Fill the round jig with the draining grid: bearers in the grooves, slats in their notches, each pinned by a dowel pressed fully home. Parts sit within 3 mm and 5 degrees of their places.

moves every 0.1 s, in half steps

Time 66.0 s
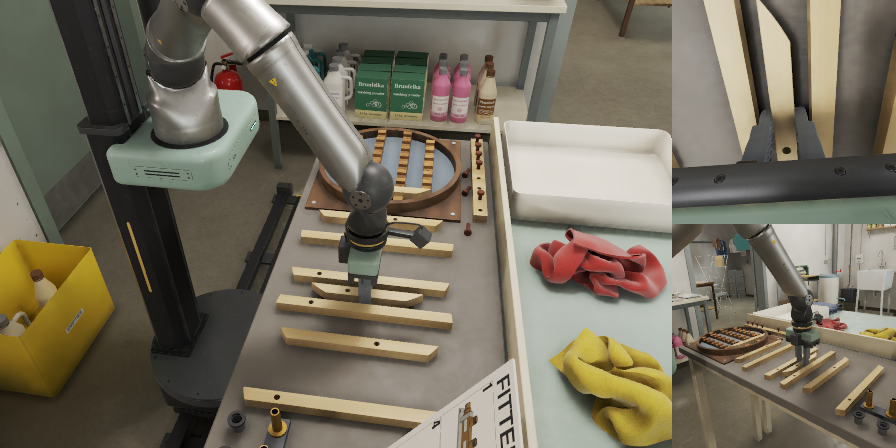C539 R510672417500600500483500401020e456545442

R501460503
R503438519500498500500
R507426540500494500500
R512440570499472497500e482452538
R518464596500448496500e487462531
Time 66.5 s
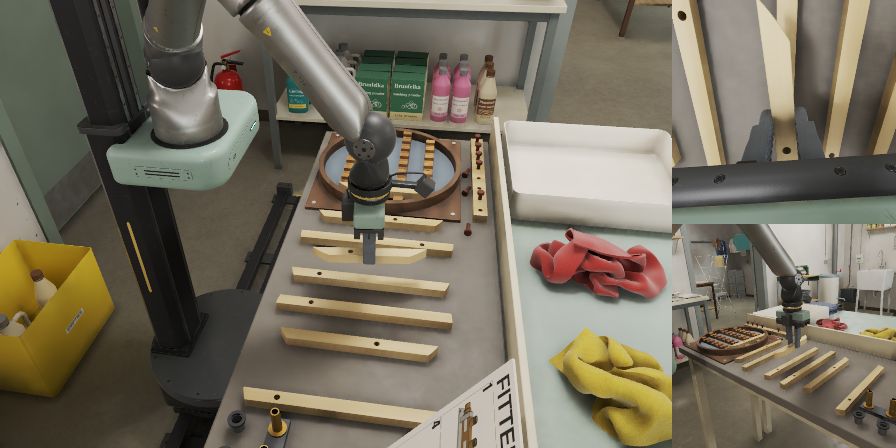C539 R512656429501600499499499400020e452534450

R519482601500438496500e496474526
R519492599500436496500e502482522
R517498594500436494500e505490515
R516500587500436494500e504494510
R515500584500436496500e506498507
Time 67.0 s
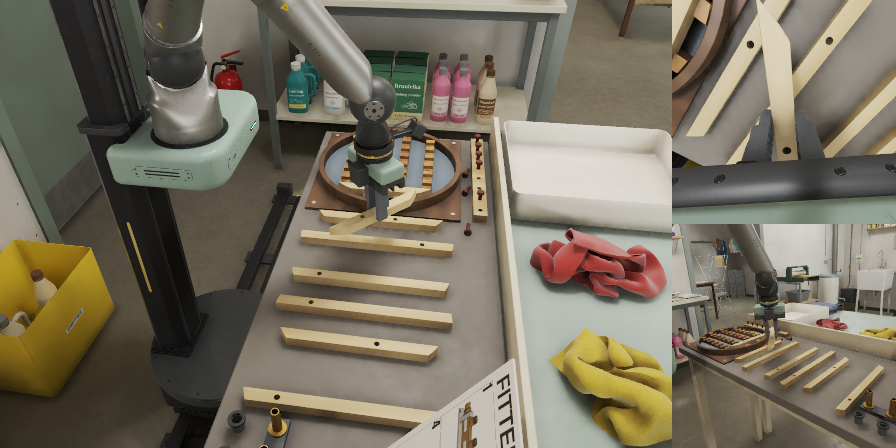C539 R517654455506600501557497418020e452529455

R516500582500434496500
R514500580500434494500
R514500580500436494500
R513500577499436493500
R513500577499436493500
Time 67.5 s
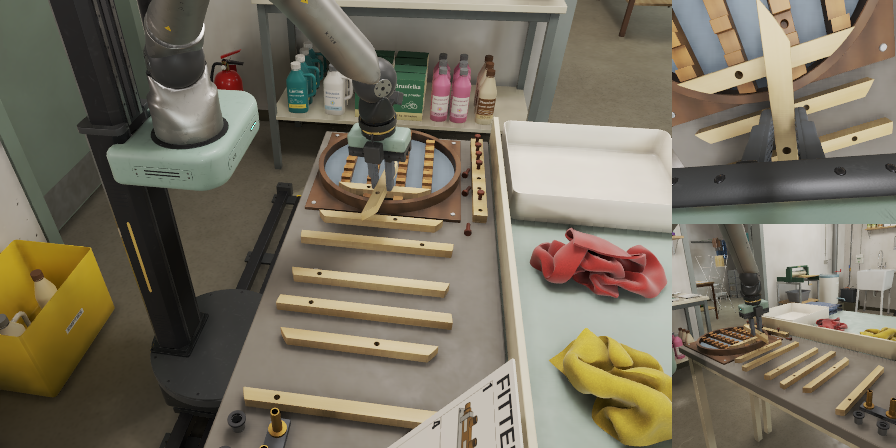C539 R521654477510599505595492469020e455530457

R513500577500436496500
R514500575500436496500
R513500577500436494500e524522490
R511498578500436494500e527524492
R513500579500434496500e532526496
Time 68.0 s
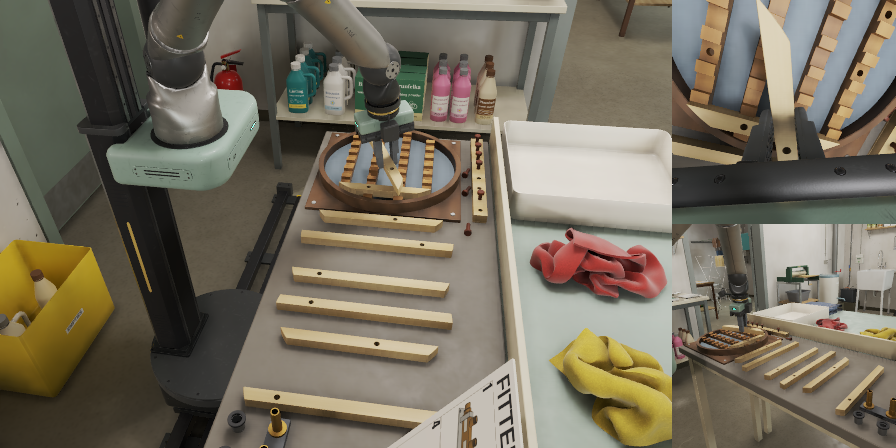C539 R525654499510599511594487531020e462534456

R514500580500434496500e539528501
R514500582500436494500e542528504
R513500583500436494500e544530508
R513500588499436493500e550534514
R515500593499436493500
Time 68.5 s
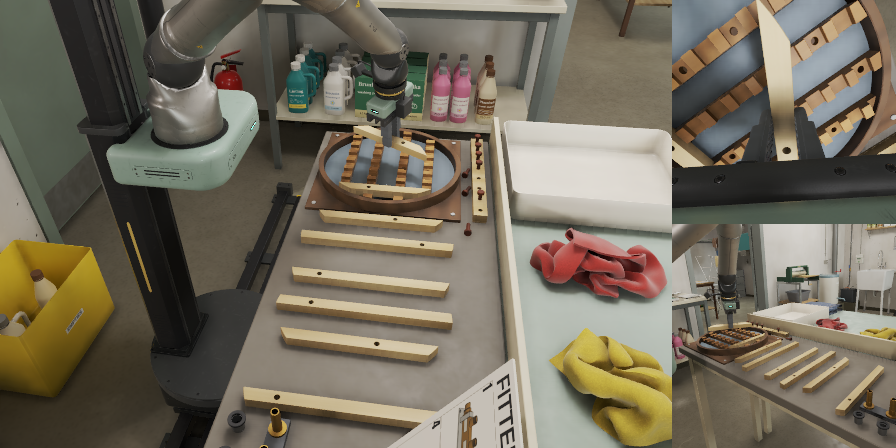C539 R529654523507599515557484581020e475543458

R515504599500436494500
R516510602500440496500
R515518593500456496500
R512526574502474496500e551538543
R506530542501488498500e535532525
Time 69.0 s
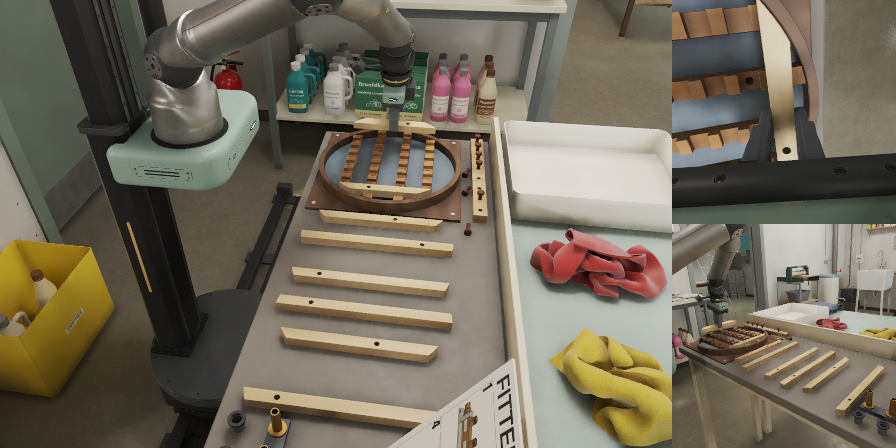C539 R533659547503598517518482597020e491554469

R501530513
R499518502
hold
hold
R500504500
R500510500503500499500
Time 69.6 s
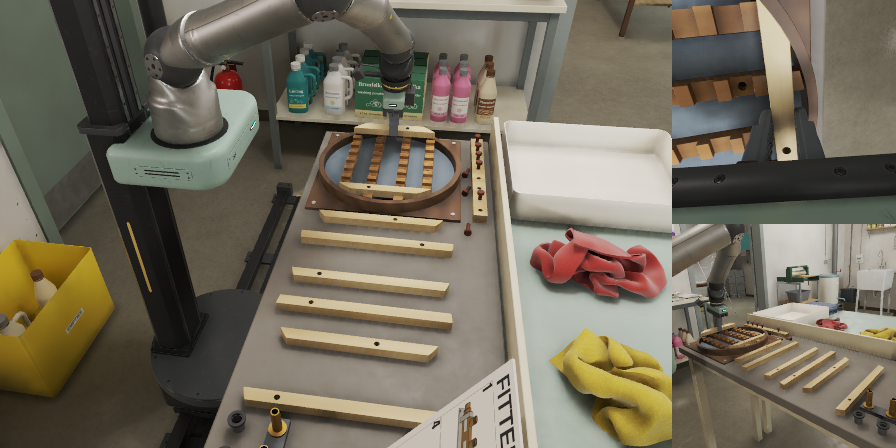C539 R533663548503598517517482597020e494557471

R500510500
R501506498
R501506498497500501500
R499502497496498500500
R500502500488500502500
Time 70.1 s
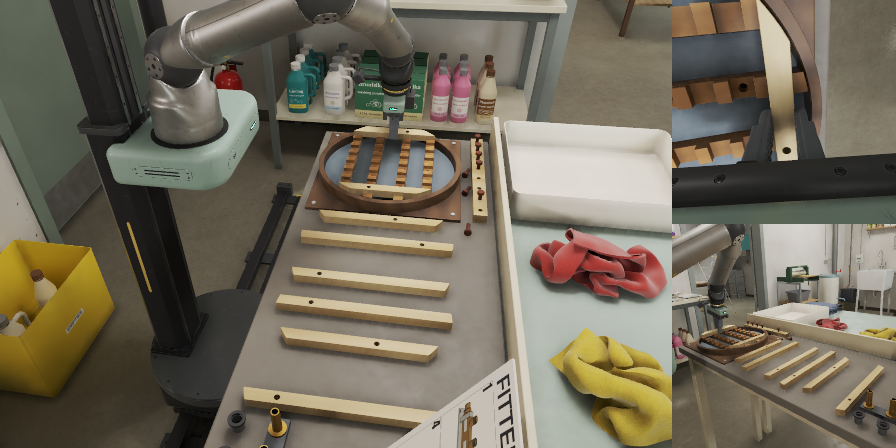C539 R533665547503598517517482597020e495557471

R500504500481500503500
R501508503479500504500
R499508502479500504500
R501504503486500503500
R500502500496500500500
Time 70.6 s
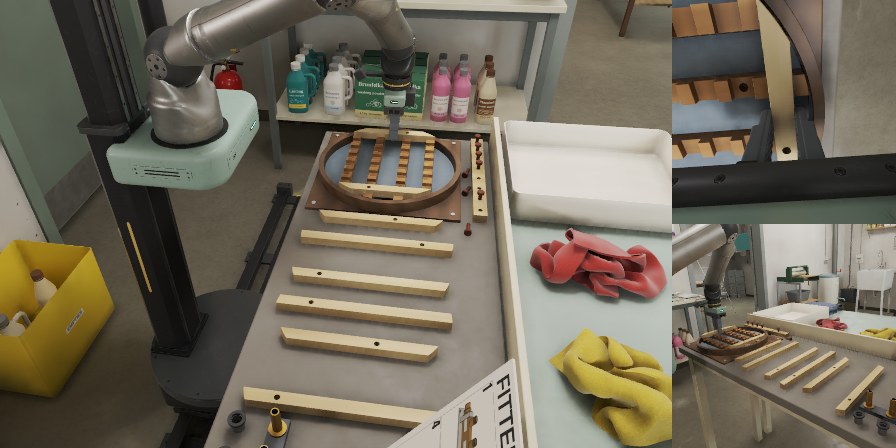C539 R533666548500600500517500599020e499556482

hold
hold
R500502500500500500510
R500502500500500500506
R500498500
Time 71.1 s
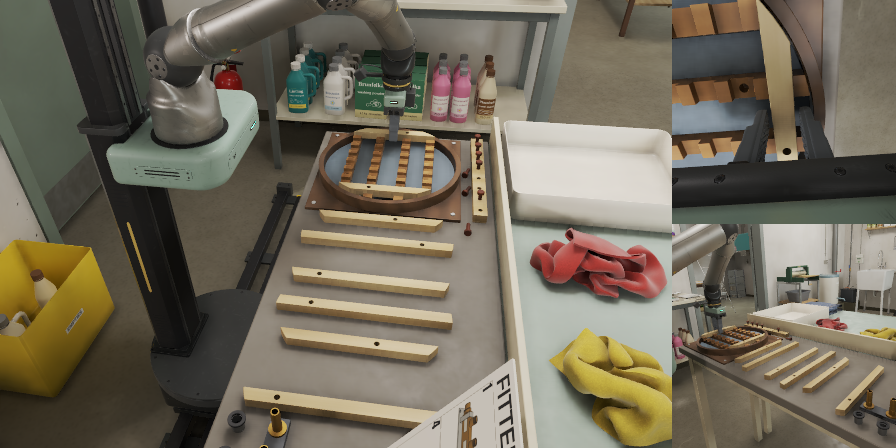C539 R533666548500600500517500599030e499556482

R500482500
R500466496
R494456467
R489456437e457468447
R486470410e448474433
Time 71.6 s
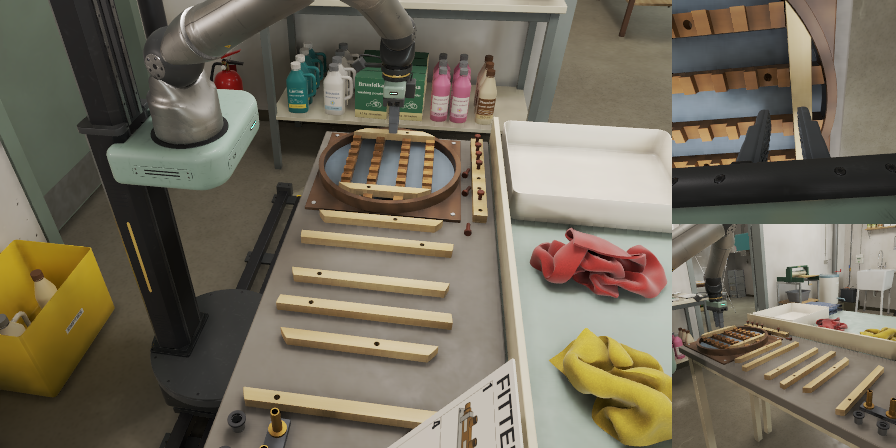C539 R532657540500600500517500599026e492549476

R483486395e441478428
R481494390e439482429
R480498388e440488432
R482500388e438490435
R481500390e436494441
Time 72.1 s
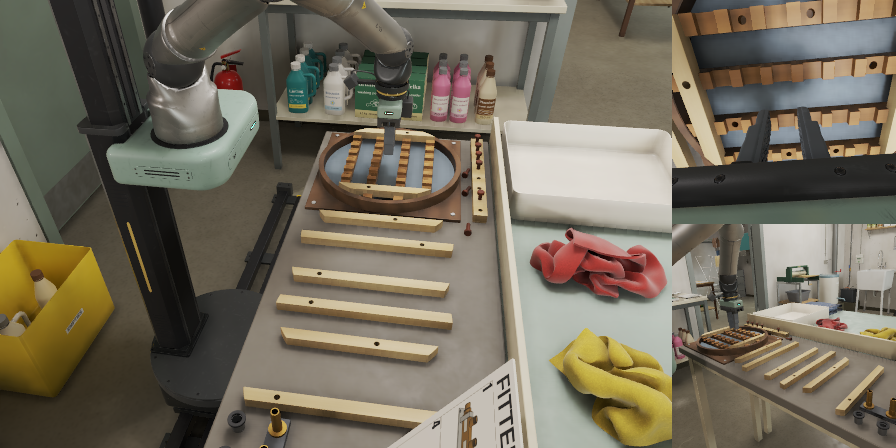C539 R526655510500600500517500599026e475545456

R481502390
R482502388
R482508388
R482514393e443512455
R485524411e460522462
